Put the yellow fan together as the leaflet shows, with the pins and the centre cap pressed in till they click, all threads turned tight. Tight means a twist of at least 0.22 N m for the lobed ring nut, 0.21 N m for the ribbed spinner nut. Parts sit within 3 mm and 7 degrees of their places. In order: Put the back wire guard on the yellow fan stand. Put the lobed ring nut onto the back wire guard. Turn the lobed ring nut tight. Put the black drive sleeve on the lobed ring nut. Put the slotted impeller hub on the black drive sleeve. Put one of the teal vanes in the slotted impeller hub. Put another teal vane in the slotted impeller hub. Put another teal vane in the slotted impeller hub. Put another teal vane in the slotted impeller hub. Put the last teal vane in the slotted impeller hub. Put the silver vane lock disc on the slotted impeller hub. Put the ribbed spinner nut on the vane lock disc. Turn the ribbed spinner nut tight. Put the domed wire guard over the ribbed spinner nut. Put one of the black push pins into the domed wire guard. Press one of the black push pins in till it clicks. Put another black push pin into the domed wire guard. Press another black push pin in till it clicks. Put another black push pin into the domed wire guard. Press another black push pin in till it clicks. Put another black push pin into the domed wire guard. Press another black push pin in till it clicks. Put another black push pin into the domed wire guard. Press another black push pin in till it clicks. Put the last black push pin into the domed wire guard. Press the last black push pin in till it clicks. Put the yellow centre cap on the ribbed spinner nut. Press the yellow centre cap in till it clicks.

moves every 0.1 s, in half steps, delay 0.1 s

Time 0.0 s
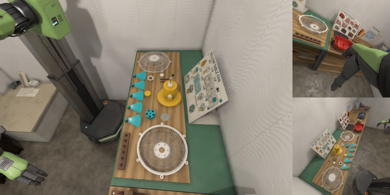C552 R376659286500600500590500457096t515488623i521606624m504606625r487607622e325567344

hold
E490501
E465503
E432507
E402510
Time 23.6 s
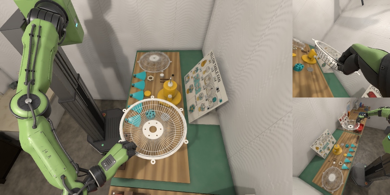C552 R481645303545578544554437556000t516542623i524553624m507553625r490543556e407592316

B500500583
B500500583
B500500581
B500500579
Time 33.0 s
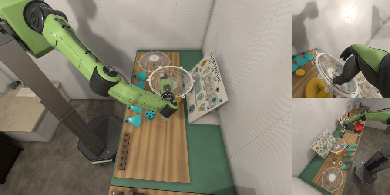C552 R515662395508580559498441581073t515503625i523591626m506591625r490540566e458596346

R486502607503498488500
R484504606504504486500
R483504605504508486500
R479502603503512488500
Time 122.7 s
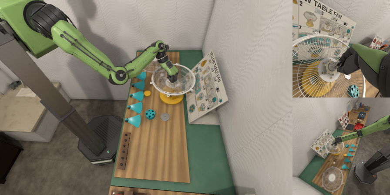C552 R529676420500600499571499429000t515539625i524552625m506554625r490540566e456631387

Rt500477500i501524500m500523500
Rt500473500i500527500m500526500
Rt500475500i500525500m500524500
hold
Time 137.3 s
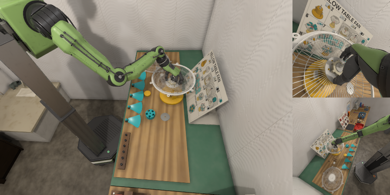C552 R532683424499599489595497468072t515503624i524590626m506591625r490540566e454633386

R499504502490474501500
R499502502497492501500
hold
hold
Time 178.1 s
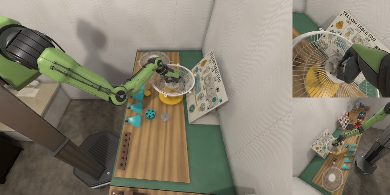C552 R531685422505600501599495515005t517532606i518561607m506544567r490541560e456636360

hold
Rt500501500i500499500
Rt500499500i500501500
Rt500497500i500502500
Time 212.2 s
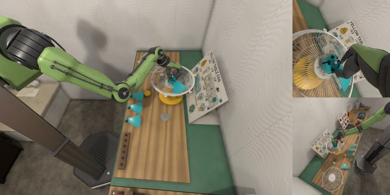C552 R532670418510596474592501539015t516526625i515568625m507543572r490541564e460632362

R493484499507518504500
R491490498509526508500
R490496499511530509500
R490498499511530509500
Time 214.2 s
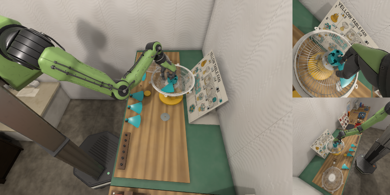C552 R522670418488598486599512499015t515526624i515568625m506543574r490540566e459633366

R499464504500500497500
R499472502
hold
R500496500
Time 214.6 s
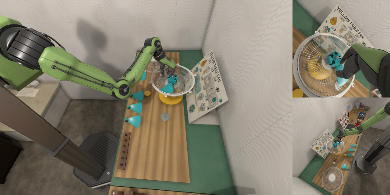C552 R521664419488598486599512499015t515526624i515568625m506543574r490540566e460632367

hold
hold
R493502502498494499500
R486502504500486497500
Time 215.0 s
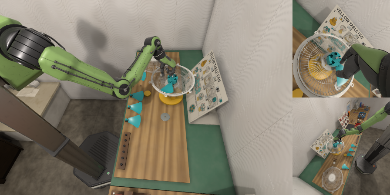C552 R521663419488598486599512499015t515526624i515568625m506543574r490540566e461632367

R478504507500478494500
R471502509499472492500
R464504511499468492500
R463504510498466490500
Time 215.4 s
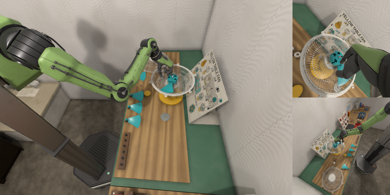C552 R518664420493599484599509511015t515526624i515568625m506543574r490540566e458635363

R463504510498464490500
R461504512498464490500
R460504510499466489500
R457504508499466489500
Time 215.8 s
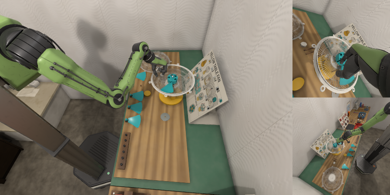C552 R510665422506598483592501539015t515526624i515568625m506543574r490540566e453639357

R454506508499466489500
R452506507499466489500
R451508505499466489500
R449510504499466489500
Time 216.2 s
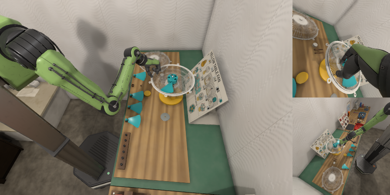C552 R501666423519597485579494561015t515526624i515568625m506543574r490540566e446643350

R445516503498466490500
R440522499498466490500
R437530494498464490500
R437540488495464490500
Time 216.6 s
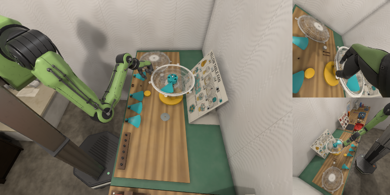C552 R491668424528595490563490577015t515526624i515568625m506543574r490540566e438646342

R434556478492466494500
R434570470490468494500
R433578461487470497500
R434580454487472497500
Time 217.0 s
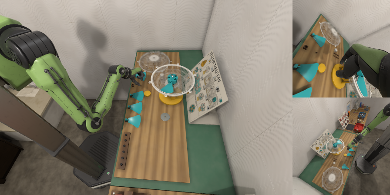C552 R478678420537593494541490591015t515526624i515568625m506543574r490540566e426647331

R435580450487474497500
R436576446487478500500
R439570445487480500500
R443562449488482498500
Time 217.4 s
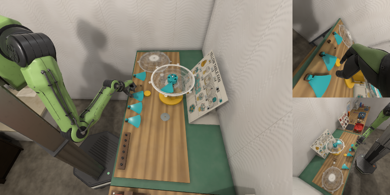C552 R465694410541591493521498598015t515526624i515568625m506543574r490540566e413646321

R457546461493488499500
R471530475494492500500
R485516487
hold
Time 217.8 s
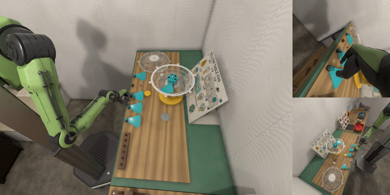C552 R455706400543590491509506599015t515526624i515568625m506543574r490540566e404644315

hold
hold
R500506500504502501500
R500514500507506504500
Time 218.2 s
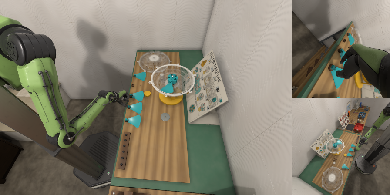C552 R454707399543590491509506599015t515526624i515568625m506543574r490540566e404644315

R500520497507506504500
R501522498506506502500
R500524500503504503500
R500520500
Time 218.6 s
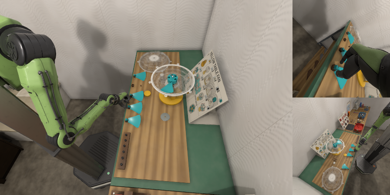C552 R454712399540591494513501599015t515526624i515568625m506543574r490540566e404644315

R500516500
R500512500
R500508500
hold
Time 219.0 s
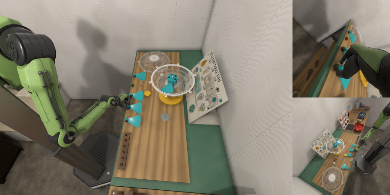C552 R454715399540592493514501599015t515526624i515568625m506543574r490540566e403644316

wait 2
Rt500505500i500496500
hold
Rt500505500i500496500
Rt500505500i500495500
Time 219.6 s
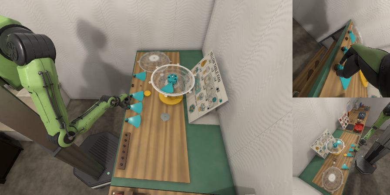C552 R454715399540592493514501599010t515529624i515566625m506543574r490540566e403644316

Rt500504500
Rt500504500i500495500
Rt500505500i501495500
Rt500503500i500499500
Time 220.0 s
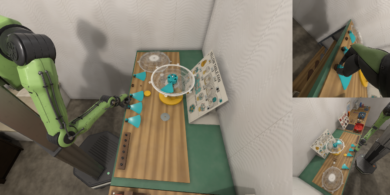C552 R454715399540592493514501599004t515533625i516562626m506543574r490540566e403644316

Rt501510497i502490497m500500499r500500499
Rt502520492i503480492m501500497r500500497
Rt503527487i505472486
Rt503526488i505473487m500500497r500500497
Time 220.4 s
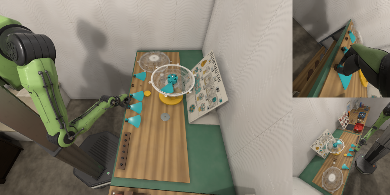C552 R454715399540592494514501599001t515535625i516560626m506543574r490540566e403644316

Rt503527488i505472487m500500497r500500497
Rm500500497
R500494500m500500497r500500497
R500486500
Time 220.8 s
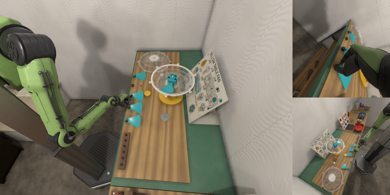C552 R454715399540592494514501599000t515536624i516559625m506543570r490540561e403644316

R498480499t504527488m500500497r500501497
R498476499
R500472500
R500470500m500500497r500501498
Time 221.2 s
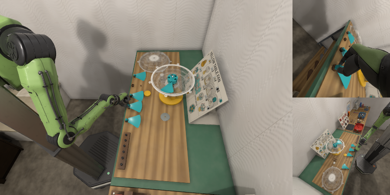C552 R454711399540592494514501599000t515536624i517559625m507544566r490541558e404644315

R500478500
R500490500
Rt505527488m500501499r500501499
hold
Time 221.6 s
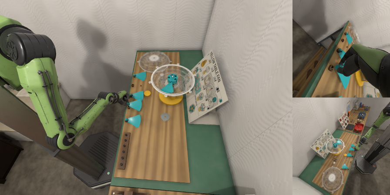C552 R454707399540592493514501599000t515536624i517559625m507544564r490542556e404643313

hold
R506486502499504502500
R513468503497508503500
R522446505498514506500
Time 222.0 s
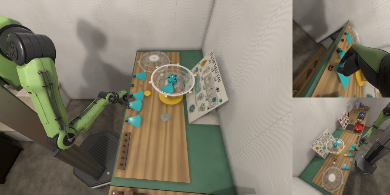C552 R454706399539592493515502599000t515536624i517559625m507544563r490543556e405643313

R527428505496520507500
R531416503495524506500
R536410501495526503500
R540408500496528502500
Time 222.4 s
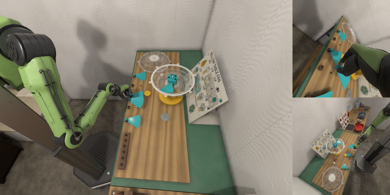C552 R458694399534593487526504597000t515536624i517559625m507545563r490543556e414642314

R544408501497530497500
R553412503497532495500
R563416506499532492500
R575430514499528489500
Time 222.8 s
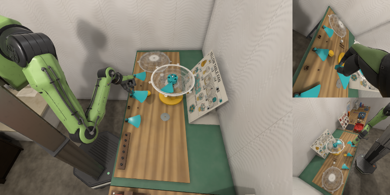C552 R467675399530593478545507589000t515536624i517559625m507545563r490543556e429641319

R587448521499524489500
R594462528501522490500
R598472530501520490500
R599478532502516491500
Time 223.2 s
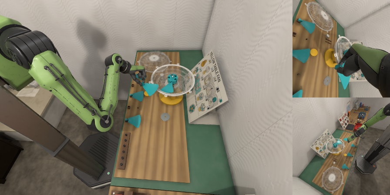C552 R483661403532591472563503578000t515536624i517559625m507545563r490543556e444640330

R600480530502514491500
R600482530502512491500
R600484530502510494500
R600490530502508494500
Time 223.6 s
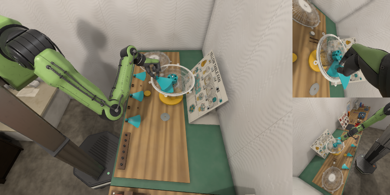C552 R507656411533589468573497569000t515536624i517559625m507545563r490543556e453637342

R598496530502504494500
R590510527503502497500
R574524521t505527488
R545534512503498500500
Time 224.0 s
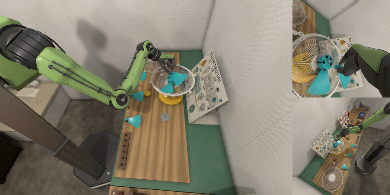C552 R527656417533589468576495565000t515536624i517559625m507545563r490543556e460633354

R519540503
R504536498503496500500
R498528499
R497516500
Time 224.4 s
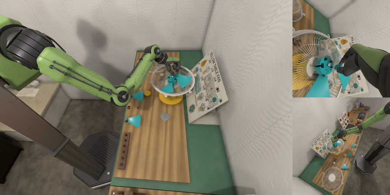C552 R534663419533589470575494566000t516536624i517559625m507545563r490543556e460633357

hold
hold
hold
R499506502498498499500
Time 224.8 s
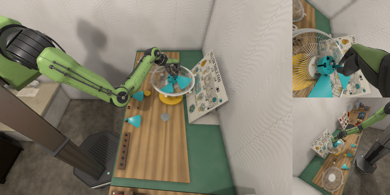C552 R534665419534589470575494566000t516536624i517559625m507545563r490543556e459634356

R499510502497496500500
R500512500
R502508501
R500508500
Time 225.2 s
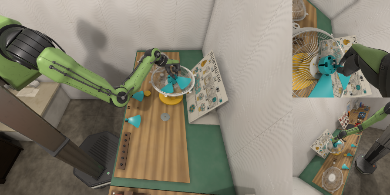C552 R534667419534589470573495568000t516536624i517559625m507545563r490543556e459634356

R500506500
R500506500500500500500
R499506502
hold
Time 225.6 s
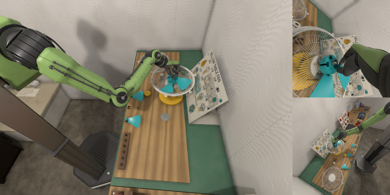C552 R534669419534589470573495568000t516536624i517559625m507545563r490543556e459634357

hold
hold
R500504500
R500508500500498500500
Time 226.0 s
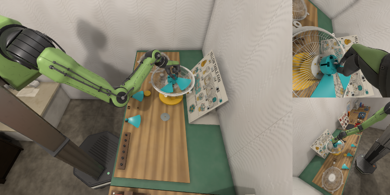C552 R534669419534589470573495568000t516536624i517559625m507545563r490543556e459634357

R500510500
R498508499
hold
hold
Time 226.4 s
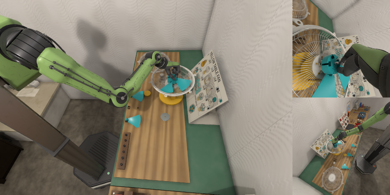C552 R534671419534589471573495569000t516536624i517559625m507545563r490543556e458635356

hold
Rt504520493i503480492
Rt501506498i500494498
Rt500499500i499501500
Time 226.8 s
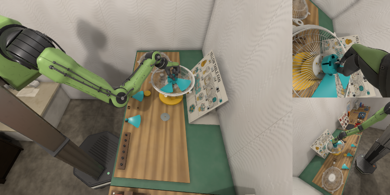C552 R534671419534589471573495569001t516536624i517559625m507545563r490543556e458635356

Rt499498500i498502500
Rt500497500i500503500
Rt500495500i500504500m500500501
Rt500492500i499507500m500498504r500498505
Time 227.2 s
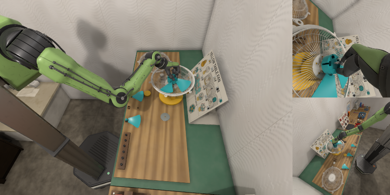C552 R534671419534589471573495569005t516533624i517562626m507545563r490543556e458635356

Rt499493500i499505500m500498507r500499505
Rt499496500m500499507r500500507
Rm500500506r500499506
R500498500i499500500m500501504
